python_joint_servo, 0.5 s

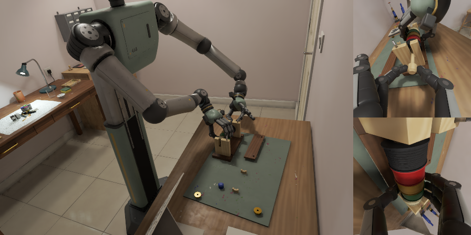R joints 42 0 -104 80 25 -101 79, 469 49 78, 62 -36 -69, 75 0 67, 47, tips 0 -32 145, 23 29 146, 0 33 147, -23 30 146. L joints 27 49 -59 65 -44 48 72, 473 212 75, 15 -93 -33, -91 0 -42, 16, tips 0 18 144, 23 -94 137, 0 -16 146, -23 -93 137. Torso joints 892. Base. Camera 814 -811 762, -49 71 -51, 86 49 -15
right.servo_j([0.730, 0.006, -1.811, 1.397, 0.430, -1.771, 1.377])
right.gripper.move(0.047)
right.move_thumb(0.000, -0.032, 0.145)
right.move_index(0.023, 0.029, 0.146)
right.move_middle(0.000, 0.033, 0.147)
right.move_ring(-0.023, 0.030, 0.146)
left.servo_j([0.469, 0.856, -1.026, 1.132, -0.774, 0.837, 1.255])
left.gripper.move(0.016)
left.move_thumb(0.000, 0.018, 0.144)
left.move_index(0.023, -0.094, 0.137)
left.move_middle(0.000, -0.016, 0.146)
left.move_ring(-0.023, -0.093, 0.137)
torso.move(0.892)
base.move(0.000, 0.000, 0.000)

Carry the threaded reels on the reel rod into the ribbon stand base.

right.servo_j([0.730, 0.008, -1.811, 1.401, 0.430, -1.771, 1.377])
right.gripper.move(0.051)
right.move_thumb(0.000, -0.034, 0.144)
right.move_index(0.023, 0.031, 0.146)
right.move_middle(0.000, 0.035, 0.147)
right.move_ring(-0.023, 0.032, 0.146)
left.servo_j([0.470, 0.858, -1.047, 1.164, -0.726, 0.821, 1.296])
left.gripper.move(0.001)
left.move_thumb(0.000, -0.002, 0.135)
left.move_index(0.023, -0.089, 0.140)
left.move_middle(0.000, 0.013, 0.131)
left.move_ring(-0.023, -0.090, 0.140)
